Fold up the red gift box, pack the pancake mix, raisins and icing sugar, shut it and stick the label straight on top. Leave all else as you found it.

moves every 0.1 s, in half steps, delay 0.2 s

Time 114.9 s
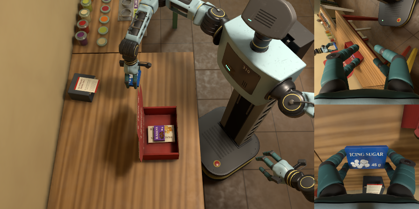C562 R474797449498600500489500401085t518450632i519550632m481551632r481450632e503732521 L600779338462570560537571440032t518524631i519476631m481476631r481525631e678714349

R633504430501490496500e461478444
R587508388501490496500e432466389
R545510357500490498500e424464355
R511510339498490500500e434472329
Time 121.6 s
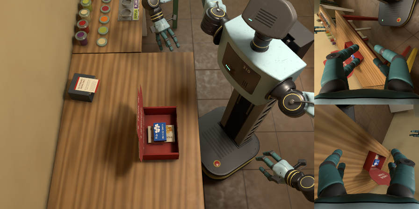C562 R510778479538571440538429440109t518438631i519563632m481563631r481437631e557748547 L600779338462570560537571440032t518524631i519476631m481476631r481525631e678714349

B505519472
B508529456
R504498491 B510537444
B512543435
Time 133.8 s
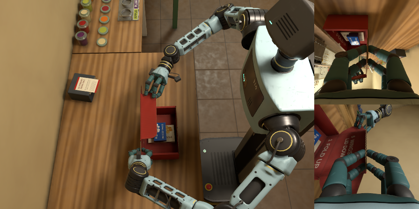C562 R489770408457504410492400500000t519493628i519505628m481505628r481492628e580754492 L481784348500576565400502497000t518508628i519495628m481494628r481507628e549729281

R496530501500502565500
R498520500498502545500
R498512500499502525500
hold
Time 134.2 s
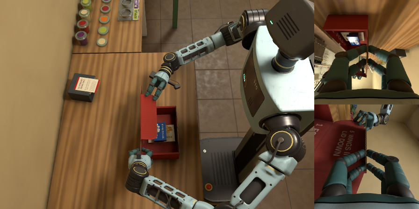C562 R489774408458488410526403501000t519492628i519505628m481505628r481492628e583763482 L481784348500576565400502497000t518508628i519495628m481494628r481507628e549729281

hold
hold
R502498502502500489500
R504492501502500477500t500509495i500482489m500482489r500519489e500482533
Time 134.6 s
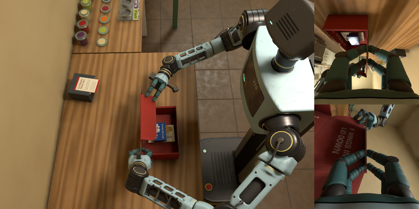C562 R489775408459483411536407502000t519492628i519505628m481505628r481493628e583765478 L481784348500576565400502497000t518508628i519495628m481494628r481507628e549729281

R506486501501500463500t500503499i500494497m500494497r500507497
R507482503500500455500t500499500i500501500m500501500r500499500 Lt501486493m500524484r500474483
R507480503501500451500t500497500i500503500m500503500r500497500
R506482509501500453500t500499500i500500499m500500499r500499500
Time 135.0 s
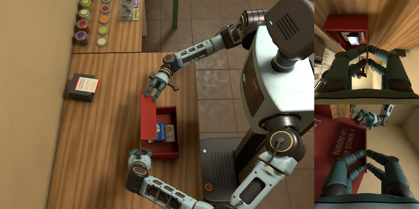C562 R489774408457489410524403501000t519491628i519506628m481507628r481492629e583761484 L481784348500576565400502497000t518508628i519495628m481494628r481507628e549729281

R506484544500500465500t500498500i500501500m500501500r500498500
R505488580501498484500t500494500i500506500m500507500r500494500
R502492589512488510500t500491502i500512502m500512502r500490502
R498492576526474532500t500492503i500512502r500491502
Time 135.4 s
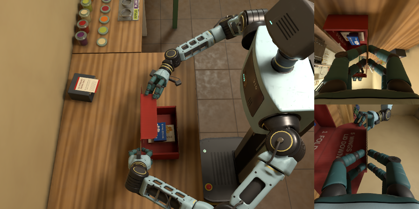C562 R490772411456500410500400500005t519489628i519510629m481509629r481490629e583755492 L481784348500576565400502497000t519509628i519495628m481494628r481507628e549729281

R492488556535462546500t500493502m500509502r500492502
R490486547541456553500t500494501i500506501m500506501r500493501
R490484543543454555500
R489482541543454555500t500497500m500503500
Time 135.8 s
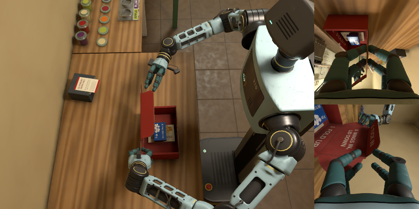C562 R489771422465505406513401490025t519480631i519522631m481520630r481481631e580752495 L481784349500576565400502497000t519509628i519495628m481494628r481507628e549729281

R489480539543456555500r500498500
R487480539543456555500
R487480537543456555500
R486480535543454555500
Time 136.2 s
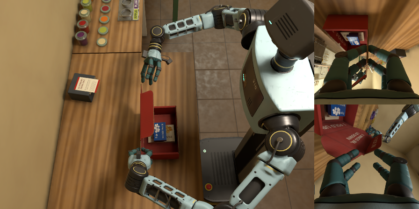C562 R487768429488522403550417475033t519475631i519524631m481524631r481476631e568746497 L480784349500576565400502497000t519509628i519495628m481494628r481507628e549729281

R484482534543454555500
R481486530543456555500
R479496520543456555500
R479506506543456555500
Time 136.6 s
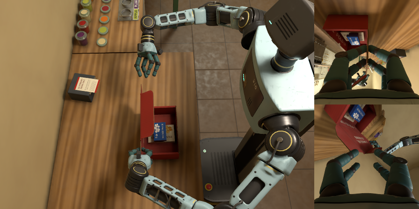C562 R485766435501542409579444475033t519475631i519524631m481525631r481475631e559742496 L480784349500576565400502497000t519509628i519495628m481494628r481507628e550729281

R480516492543456555500 Lt500486493r500474482
R482522479542456553500
R484532466537462548500
R482540459532468541500i500499500m500499500r500502500
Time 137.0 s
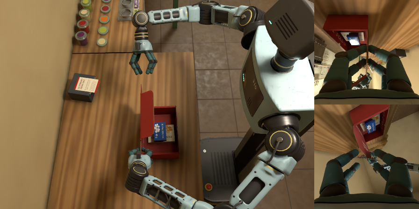C562 R481768437506563423596475487033t519475631i519524631m481525631r481475631e553739494 L480784349500576565400502497000t519509628i519495628m481494628r481507628e550729281

R488544457521480527500i500501500m500500501r500501500
R494544458t500503500i500497500m500497500r500503500
R501542463t500506499i500491498m500491498r500509498
R504540467t500504500i500496500m500495500r500504500
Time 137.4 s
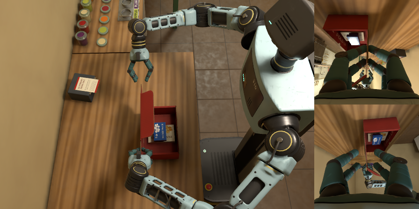C562 R478775431504576435600497502033t519475631i519524631m481525631r481476631e549740490 L480784349500576565400502497000t519509628i519495628m481494628r481507628e550729281

R504538467500500502500t500502500i500496499m500496499r500504499
R504536469t500508498i500487496m500487496r500513496
R504524479t500504501i500497501m500497501r500503501
R504514487t500501501i500502501m500502501r500498501
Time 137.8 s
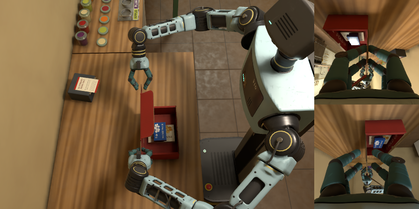C562 R478781425503577436600498503022t519480630i519518630m481518630r481482630e549743487 L481784349500576565400502497000t519509628i519495628m481494628r481507628e550729281

Rt500506498i500492497m500492497r500508497
Rt500503500i500499501m500499501r500501501
Rt500505499i500492498m500492498r500508498
Rt500512495i500483492m500483492r500517492
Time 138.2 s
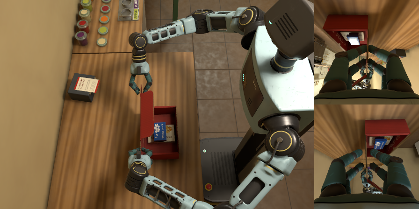C562 R478784423503577436600498503009t519487630i519512629m481511629r481489629e549744486 L480784349500576565400502497000t519509628i519495628m481494628r481507628e550729281

Rt500502500i500497500m500497500r500503500
Rt500506498i500490496m500489495r500512495
Rt500514493i500479488m500477487r500524486
Rt500518490i500474483m500472482r500528481
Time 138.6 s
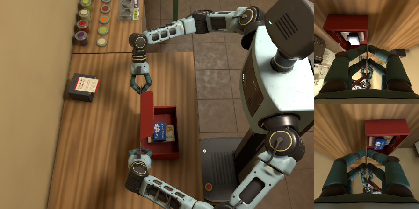C562 R478784423503577436600498503000t519491629i519507628m481508629r481492629e549744486 L480784349500576565400502497000t519509628i519495628m481494628r481507628e550729281

Ri500475483m500473482
Rt500516491
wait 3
R510498500500516500500e515496517 L510498500498484502500
R516498501500532500500 L516498501498468502500
R524498500500544502500 L523498504498456502500
R526498499500548502500 L527498505500452502500
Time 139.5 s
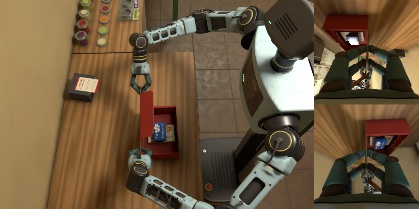C562 R479784423499577436600498496000t519492628i519505628m481506628r481493629e551744488 L481784349495577564400501491000t518509628i519496628m481494628r481507628e552728279

R526498497500550502500 L525498505500450500500
R523498494500550500500 L523498506500448500500
R523498492500552500500 L522498508500448502500
R522498490500552500500 L522498510500448502500i501523484m501524483r501474481
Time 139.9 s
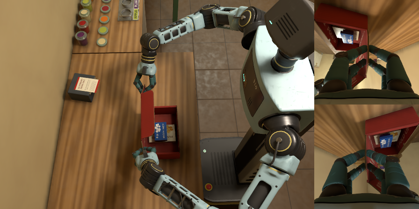C562 R482784423483577438596499473000t519492628i519505628m481506628r481494629e557744493 L484784349480577561405501468000t518509629i519496628m481494628r481507628e557727274

R522498490498552502500 L523498512500448502500
R522498488498552502500 L521498514500448502500
R520498486498550500500 L521498516502448502500i501522485r501474482
R520498486498550500500 L519500517502450502500
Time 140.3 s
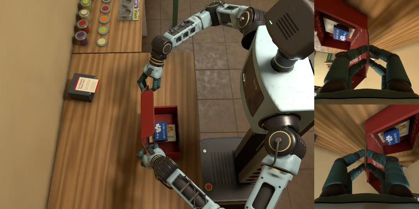C562 R485784421464577447583500444000t519492629i519505628m481506628r481494629e565743498 L487784350461577550420500440000t518509629i519496628m481494627r481507628e562726271

R523502483499550506500 L522500518503450507500
R527504483498550513500 L526504518502450512500
R531506482497548517500 L528506519503450518500
R531508482495548517500 L528506521504452520500
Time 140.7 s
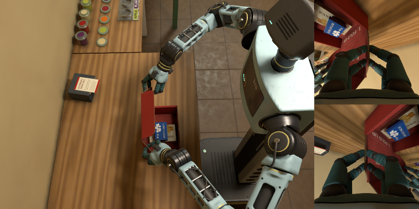C562 R488784419449575459564502423000t519492629i519505628m481506628r481493629e570747497 L490784352447576538440498420000t518509629i519496628m481494627r481507628e565729271

R529508480493548520500 L526506522506452521500
R527510481493548520500 L524508522506452521500
R527510481493548520500 L524508522508452521500i501522485m501524484r501473481
R527510479492548520500e561562425 L522508522510452521500
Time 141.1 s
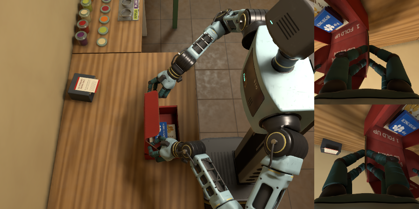C562 R492785417434569471545505411000t519492628i519505628m481506628r481493629e575753493 L494785355433570526460495409000t518509629i519496627m481494627r481507628e566735273

R525512479490548520500e560558420 L522510522510452522500e504566554
R523512479490546520500e560552416 L521510523510454522500e505566558
R523514479489546518500e556544416 L521512523512454522500
R521514480487544519500i500477485m500474482r500528481 L521512523512456522500
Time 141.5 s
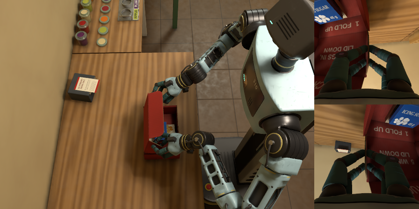C562 R495787415421560488516503401000t519492628i519505628m481506628r481493629e587764480 L497787358420560507488497401000t518509629i519496627m481494627r481507628e568748282

R521518482488540523500 L522516520513460526500
R524524485489532528500 L523520516510468531500
R528532489493520538500 L528528511507478537500
R533538494494510546500 L532536506504490544500
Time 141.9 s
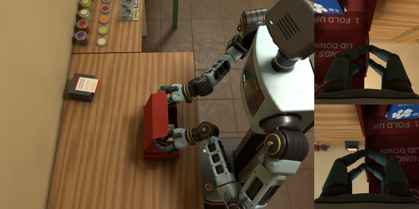C562 R498789412413550504494497400000t519492628i519505628m481506628r481493629e595769469 L500789360414550492511503401000t518509629i519496627m481494628r481507628e570757292

R536544497497504549500 L535540504501496551500
R534546498499500551500 L533544502500500553500i501521486m501524483r501473481
R532550498499498551500 L531546502500500553500
R528548497499498549500 L527544503499502551500
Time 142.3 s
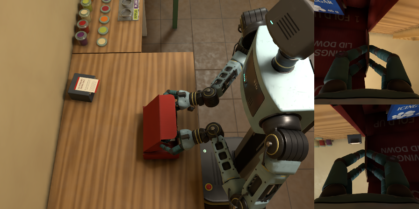C562 R503794412404526508490492401000t519492628i519505628m481506628r481493629e601768468 L504795361404527488515508401000t518509629i519496627m481494628r481507628e575762295

R520534496498498535500 L519532503499502537500
hold
R506506497500498508500
R504502497
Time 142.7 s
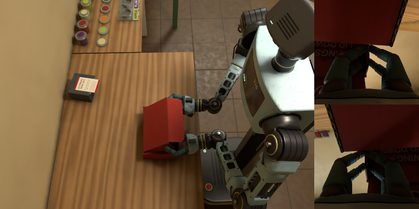C562 R506800412400505507493490401000t519492628i519505628m481506628r481493629e600768467 L507800361401505488512510401000t518509629i519496628m481494627r481507628e577765300

L503498504500500502500
Le492498501
R502500500
hold
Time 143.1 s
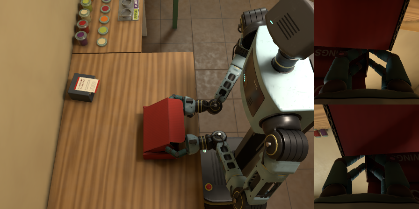C562 R506800412400503506493489401000t519492628i519505628m481506628r481493629e599768467 L507800361401504488512510401000t518509629i519496628m481495627r481507628e577765300

hold
hold
R502500502504498499500t500512494i500482489m500478486r500524485 Lt499486493i501521486m501524484r501473480
R503500504506494499500t500508496i500487493m500485491r500517490
R503500506512490500500t500503499i500496498m500495497r500506497
